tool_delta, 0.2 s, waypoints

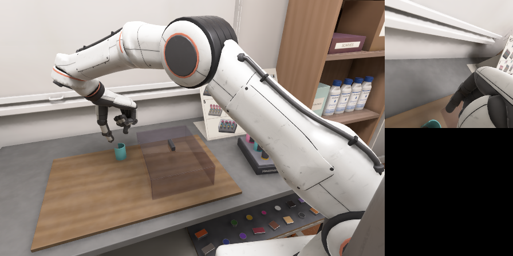R -263 421 731, 0 100 -1, 53 1 85, 29, tips 21 32 176, 22 101 178, 9 62 105, -14 57 94, -30 56 85. Base. Camera 540, 1 47 88, 100 -2 0

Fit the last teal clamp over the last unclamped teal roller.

R500501506500500499500t500500500i499500500m500500499r500500499l500500500
